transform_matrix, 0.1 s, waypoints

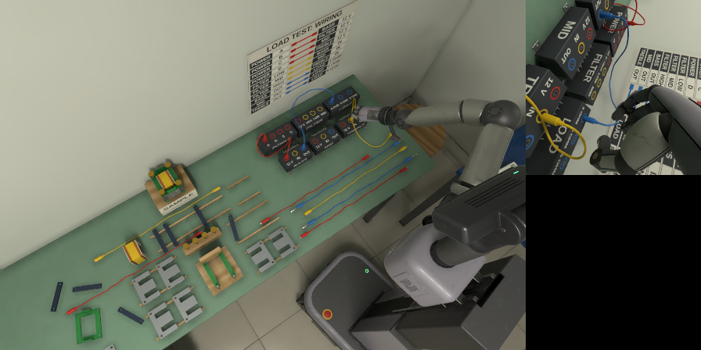R 525 -364 149, 56 -46 -69, 65 76 2, 14, tips 14 21 91, 15 58 91, 6 36 62, -9 34 56. Base. Camera 232 446 1329, 28 -28 -92, -69 -72 1
matrix: -0.516 0.649 0.558 0.525 0.464 0.760 -0.455 -0.364 -0.720 0.024 -0.694 0.149; gripper: 0.014; thumb: 0.014 0.021 0.091; index: 0.015 0.058 0.091; middle: 0.006 0.036 0.062; ring: -0.009 0.034 0.056
base: 0.000 0.000 0.000

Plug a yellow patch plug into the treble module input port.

matrix: -0.517 0.652 0.555 0.525 0.472 0.758 -0.450 -0.365 -0.714 0.029 -0.699 0.131; thumb: 0.014 0.020 0.090
